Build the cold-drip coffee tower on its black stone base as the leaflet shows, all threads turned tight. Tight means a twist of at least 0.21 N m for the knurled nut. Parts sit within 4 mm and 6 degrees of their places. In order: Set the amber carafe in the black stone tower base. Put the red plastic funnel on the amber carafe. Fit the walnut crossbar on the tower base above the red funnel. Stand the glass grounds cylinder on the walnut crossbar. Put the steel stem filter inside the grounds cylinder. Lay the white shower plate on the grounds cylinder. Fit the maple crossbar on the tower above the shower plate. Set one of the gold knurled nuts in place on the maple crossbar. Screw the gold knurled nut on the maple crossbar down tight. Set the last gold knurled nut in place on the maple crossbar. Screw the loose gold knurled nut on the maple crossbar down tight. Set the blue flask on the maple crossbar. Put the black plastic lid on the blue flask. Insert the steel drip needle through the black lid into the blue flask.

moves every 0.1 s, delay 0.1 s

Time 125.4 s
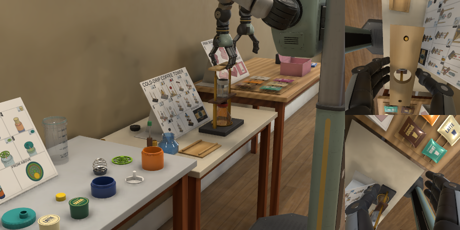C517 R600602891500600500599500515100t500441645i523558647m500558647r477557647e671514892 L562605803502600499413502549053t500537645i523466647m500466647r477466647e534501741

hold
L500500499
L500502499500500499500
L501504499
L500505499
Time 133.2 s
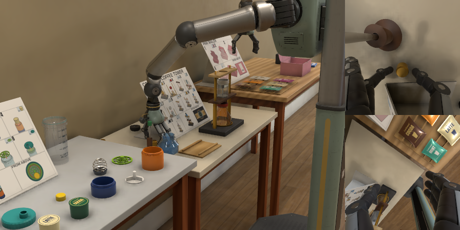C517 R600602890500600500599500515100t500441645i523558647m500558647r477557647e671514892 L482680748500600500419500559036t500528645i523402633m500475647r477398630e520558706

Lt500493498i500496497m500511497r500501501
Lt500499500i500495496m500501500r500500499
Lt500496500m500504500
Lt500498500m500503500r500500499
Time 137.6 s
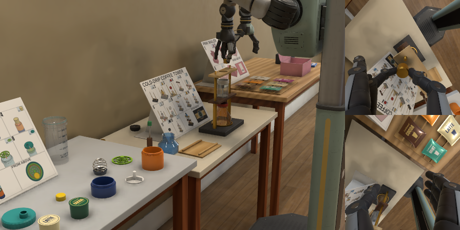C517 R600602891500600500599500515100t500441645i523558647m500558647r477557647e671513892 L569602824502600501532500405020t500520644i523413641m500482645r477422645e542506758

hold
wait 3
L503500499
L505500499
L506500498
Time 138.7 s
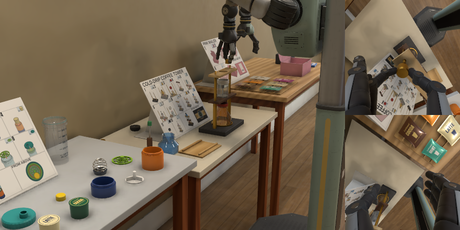C517 R600602891500600500599500515100t500441645i523558647m500558647r477557647e671513892 L572603824501600502532501405020t500520644i523413641m500482645r477422645e543507759

L505502499501500500500
L503503499
L501503498
L501504498
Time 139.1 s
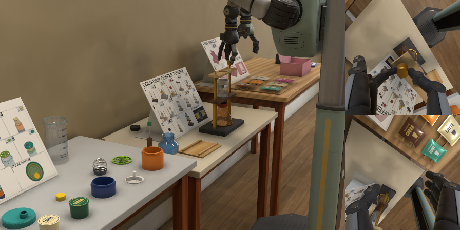C517 R600602891500600500599500515100t500441645i523558647m500558647r477557647e671513892 L574604824501600502532502405020t500520644i523413641m500482645r477422645e543508759

L501505498
L501505498
L500505498
L500504499
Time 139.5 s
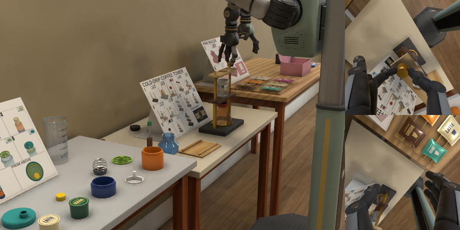C517 R600602891500600500599500515100t500441645i523558647m500558647r477557647e671513892 L574607824501600502532502405020t500520644i523413641m500482645r477422645e542509760

L500504499
hold
L500499499
L500499499
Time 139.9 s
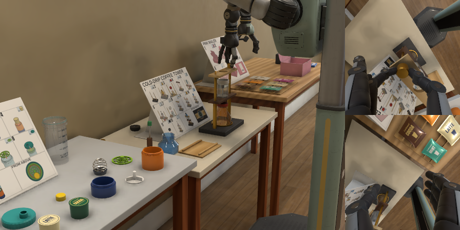C517 R600602890500600500599500515100t500441645i523558647m500558647r477557647e671513892 L574608824501600502532502405020t500520644i523413641m500482645r477422645e542510760

hold
hold
hold
hold
L500499499500508500500
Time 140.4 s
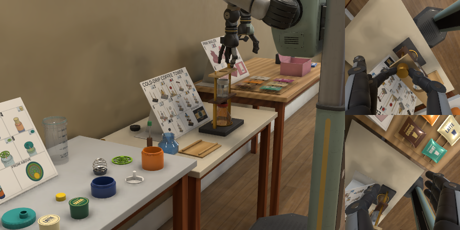C517 R600602891500600500599500515100t500441645i523558647m500558647r477557647e671513892 L574608824501600502532502405020t500520644i523413641m500482645r477422645e542510760

L500499499499518500500
L500499499499533501500
L500499499499547501500e510487504
L500499499499553500500
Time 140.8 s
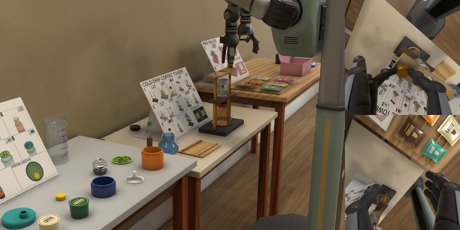C517 R600602891500600500599500515100t500441645i523558647m500558647r477557647e671513892 L574608824500600501485501401020t500520644i523413641m500482645r477422645e545506761

L499499499499555500500e513484504
L499499499499556501500
L499499499499555501500
L499499499499555500500e513486503
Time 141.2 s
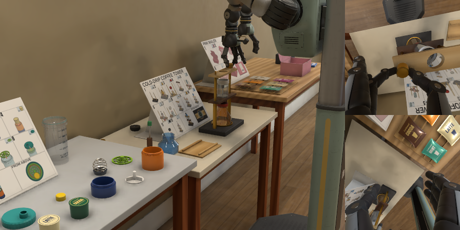C517 R600602891500600500599500515100t500441645i523558647m500558647r477557647e671513892 L574608824500600500416500445020t500520644i523413641m500482645r477422645e550500762

L499499499499554500500
L499499499499554500500e515485503
L499499499499555500500
L499499499500555500500
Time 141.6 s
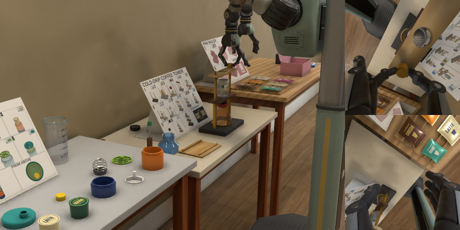C517 R600602891500600500599500515100t500441645i523558647m500558647r477557647e671513892 L574608824500600500403500524020t500520644i523413641m500482645r477422645e555493762

L499499499500555500500e508494502
L499499499500554500500e503499502
L499499500499555500500e501501502
L499499500499555500500e501502502
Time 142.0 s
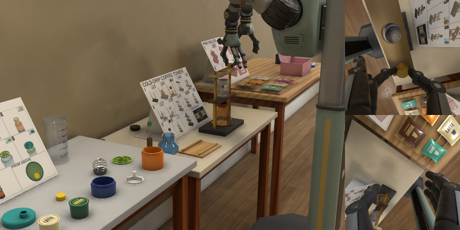C517 R600602891500600500599500515100t500441645i523558647m500558647r477557647e671513892 L574608824500600500453500588020t500520644i523413641m500482645r477422645e557491762

L499499499500554500500e500502501
L499499499500555500500m500535482e500501500
L499499499500555500500e500501501
L499499499500555500500e500501501
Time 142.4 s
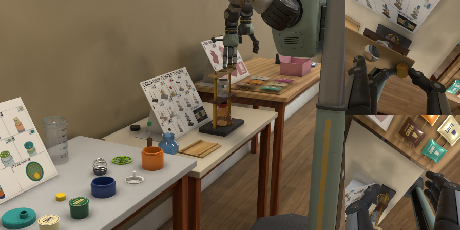C517 R600602891500600500599500515100t500441645i523558647m500558647r477557647e671513892 L574608824500600500533500594020t500520644i523413641m500482645r477422645e557492762

L499499499500554500500e502500502
L499499499499554500500e501501502
L499499499499555500500e499503501
L499499499500556499500e501501501
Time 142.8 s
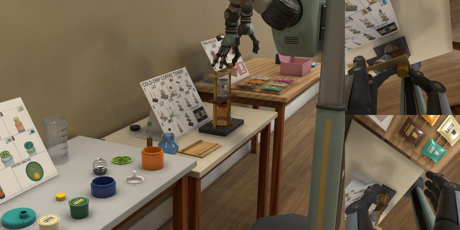C517 R600602891500600500599500515100t500441645i523558647m500558647r477557647e671513892 L574608824500600500592501539020t500520644i523413641m500482645r477422645e557492763

L499499499500555499500e500501501
L499499499500554500500
L499499499500550500500m500533483
L499499499500532500500
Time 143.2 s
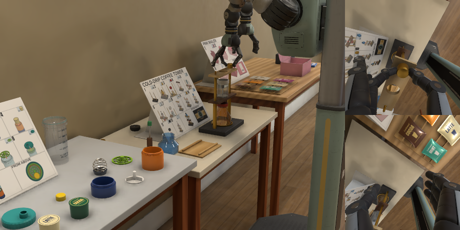C517 R600602891500600500599500515100t500441645i523558647m500558647r477557647e671513892 L574608824500600500592500460020t500521644i523413641m500483645r477422645e560489763

hold
hold
L499499499500500500500
hold
L500499499
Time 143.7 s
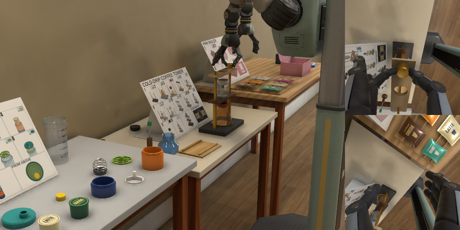C517 R600602891500600500599500515100t500441645i523558647m500558647r477557647e671513892 L574608824500600500587500451020t500521644i523413641m500483645r477422645e561489763

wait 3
L500499499500499500500t500481492i500499499m500528486
L499499499500498500500t500492498i500499500m500512496
L499499499500497500500t500501500m500500501
L499499499500497501500i500499499m500499500
L500500499500496501500
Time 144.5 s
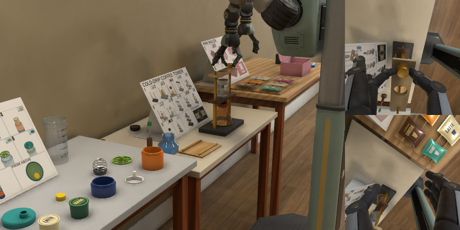C517 R600602891500600500599500515100t500441645i523558647m500558647r477557647e671513892 L574608824500600500589500454023t500523645i523413642m500482646r477422645e561489763

L500500499500492500500t500499499m500499499
L500500498501474500500t500501500m500498500
L501500498501455500500t500501499m500497500
L501500498501447500500m500498500
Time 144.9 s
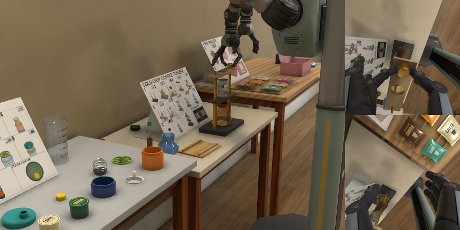C517 R600602891500600500599500515100t500441645i523558647m500558647r477557647e671513892 L574608824500600500598500481027t500525644i523413641m500480646r477422645e557492762

L501499499501445501500
L501499499501445501500
L501499499501446501500i500498499m500499500r500497499
L501499498501446500500t500500501i500492494m500498501r500487493
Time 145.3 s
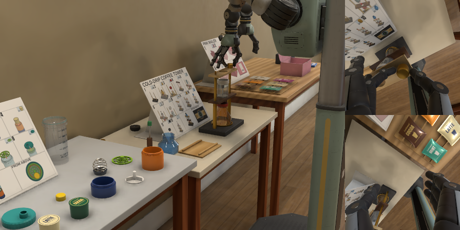C517 R600602891500600500599500515100t500441645i523558647m500558647r477557647e671513892 L574608824499600500580500560028t500525644i523413641m500479646r477422645e551498762

L501500498501445500500t500501501i500489492m500498501r500486492
L500500498500445501500r500486492
L501499498500446501500i500492494m500499500r500489492e495513503
L501499499501445501500i500495496m500499500r500491493
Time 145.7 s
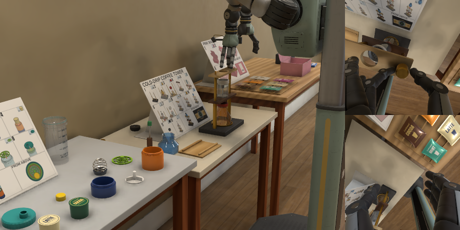C517 R600602891500600500599500515100t500441645i523558647m500558647r477557647e671513892 L574608824500600499509501600031t500525644i523403634m500477646r477406636e546505762

L501499499501445501500i500496497
L501500498501445501500i500498498r500492493e495512501
L500500498501446501500e499504501
L501499498501445501500r500493494e500502501
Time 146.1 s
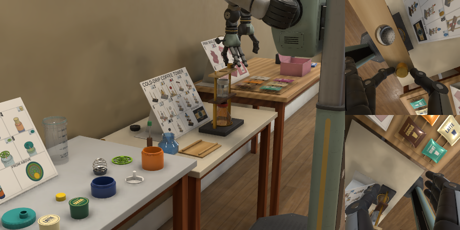C517 R600602891500600500599500515100t500441645i523558647m500558647r477557647e671513892 L574608824499600499432500573032t500526645i523399630m500476646r477402633e544509762

L501499499501446501500i500499499r500497497e501500501
L501499499501445501500e501500501
L500499499501445501500e501499501
L500499498502445500500e500501500
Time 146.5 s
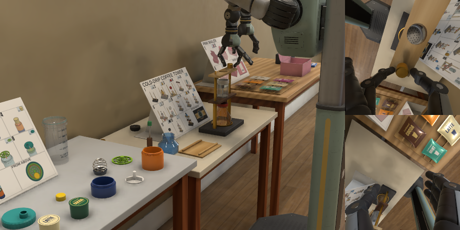C517 R600602891500600500599500515100t500441645i523558647m500558647r477557647e671513892 L574608824499600499400499499032t500526645i523398629m500476646r477398629e544509762

L500499498502445500500e500500500
L501499498501446501500e501502502
L501499498501445501500e502500502
L501500499501445500500e500502501
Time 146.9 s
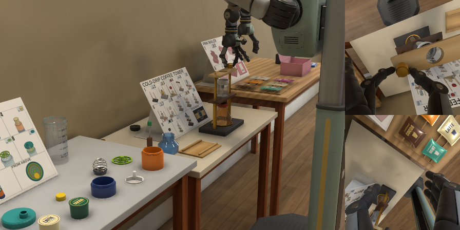C517 R600602891500600500599500515100t500441645i523558647m500558647r477557647e671513892 L574608824499600500434499424032t500526645i523398629m500476646r477397629e544509762

L500499499501446500500e501500501
L500499498501445501500
L501499498501449501500e498506501
L501500498501469500500
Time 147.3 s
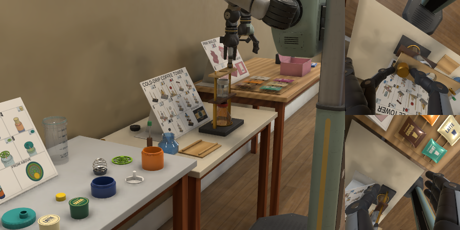C517 R600602891500600500599500515100t500441645i523558647m500558647r477557647e671513892 L574608824499600499511500401032t500526645i523398629m500476646r477397629e544511762

L500500498501489500500
L500499499500498500500
L501499499
hold
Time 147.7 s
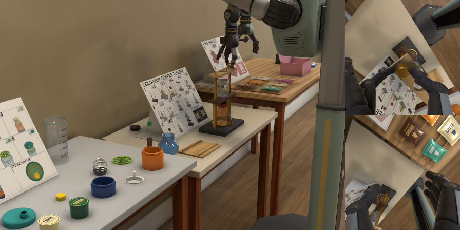C517 R600602891500600500599500515100t500441645i523558647m500558647r477557647e671513892 L574608824500600500530500405032t500526645i523398629m500476646r477397629e543511762

Lt500499500m500501500
L500499498500502500500t500496500m500505500
L500499498500505500500
L500499498500508500500t500496500
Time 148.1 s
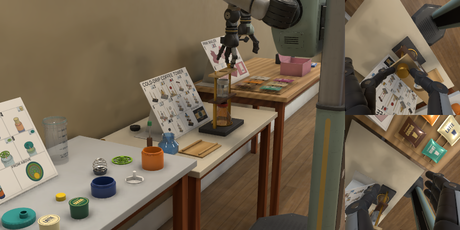C517 R600602891500600500599500515100t500441645i523558647m500558647r477557647e671513892 L574608824500600499527499404028t500524644i523398629m500478646r477397629e544511762

L500499499500513500500t500500501m500501500e503495501
L501499499500529500500t500492497i500503502m500514495r500503503
L501499498500545500500t500482493i500506505m500527488r500506505e507487500
L500499498500553499500t500476489i500506505m500534481
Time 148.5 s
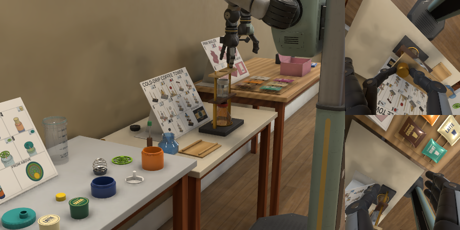C517 R600602891500600500599500515100t500441645i523558647m500558647r477557647e671513892 L574608824499600500493500400023t500522645i523399631m500482646r477398630e545507762

L500499498499554499500i500506505m500533483r500506505e509485501
L500499498499553500500t500476490i500506505m500534482r500506505
L499499498499554500500i500507505r500507505
L499498498499554499500t500477490i500507504r500507505e512486502
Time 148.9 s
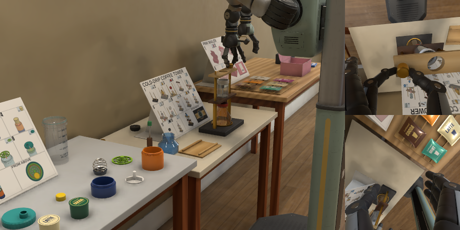C517 R600602891500600500599500515100t500441645i523558647m500558647r477557647e671513892 L574608824499600500423500437020t500521644i523406636m500482645r477405636e549501762

L499498499499555499500i500507504r500506504
L499499499500554500500t500478491i500507504m500534483r500507504
L499498499500553500500t500479491i500507504m500533483r500505503e515485502
L499498499500553500500i500507504r500504502
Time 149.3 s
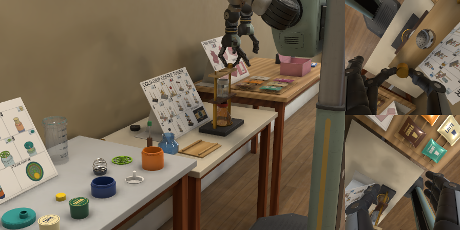C517 R600602891500600500599500515100t500441645i523558647m500558647r477557647e671513892 L574608824500600500401500514020t500520644i523415641m500482646r477413641e555494762

L499499499500554500500t500480492i500506503m500532484r500504502e509493502
L499499499500555500500t500481492m500531485e504497502
L499498499499554500500m500530485r500504502e502500502
L499499499500554501500t500482493i500502501e501501502
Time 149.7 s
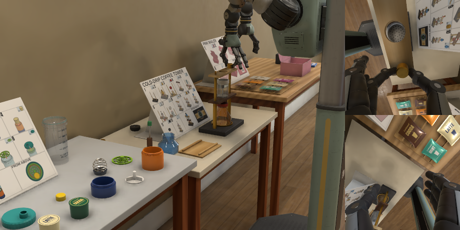C517 R600602891500600500599500515100t500441645i523558647m500558647r477557647e671513892 L574608824500600500443500582021t500520644i523421645m500482646r477418643e557492762

L499499499500555500500e501501501
L499498499500554500500e500502501
L499499499500553500500e499502501
L499499500500554500500m500529486r500502500e502500502
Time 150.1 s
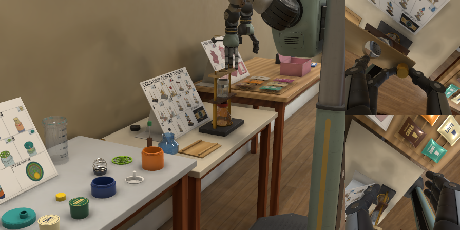C517 R600602891500600500599500515100t500441645i523558647m500558647r477557647e671513892 L574608824500600500523500597021t500520644i523422645m500482646r477420644e557492762

L499499500499554500500t500482493e501501502
L499499500500554500500m500528487r500502501e499503501
L499499500500554500500t500483493e500501501
L499499499500555500500e500501501
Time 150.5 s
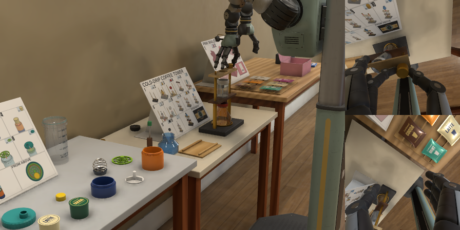C517 R600602891500600500599500515100t500441645i523558647m500558647r477557647e671513892 L574608824500600500587500550021t500520644i523423646m500482646r477422645e557492762

L499499500500555500500e502500502
L500499500499554500500e502500502
L500499500499550500500
L500499499500532500500
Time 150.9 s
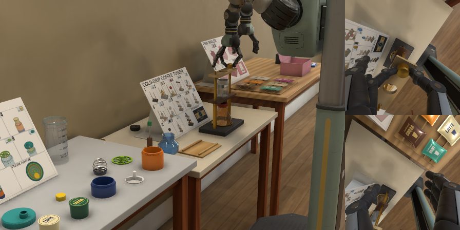C517 R600602891500600500599500515100t500441645i523558647m500558647r477557647e671513892 L574608824500600500595500470021t500521644i523423646m500483646r477422645e559491763

hold
hold
hold
L500499499500499500500t500491497m500514495
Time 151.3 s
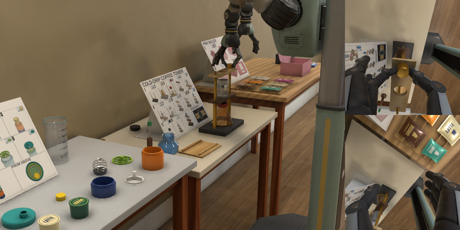C517 R600602891500600500599500515100t500441645i523558647m500558647r477557647e671513892 L574608824500600500588500453021t500521644i523423646m500483646r477422645e559490763

L500499499500498500500t500499500m500501500
L500499499500498500500t500501500m500499500
L500499499500497500500
L500499499501496500500t500500499m500499500
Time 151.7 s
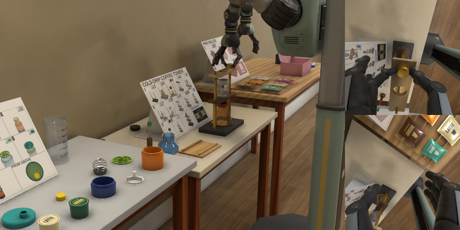C517 R600602891500600500599500515100t500441645i523558647m500558647r477557647e671513892 L574608824500600500590500456025t500524645i523423646m500481646r477422645e559490763

L501499499501493500500t500500499
L501499499500475500500t500502500m500497500
L501499499500455500500t500502500
L501500498501447500500t500502500
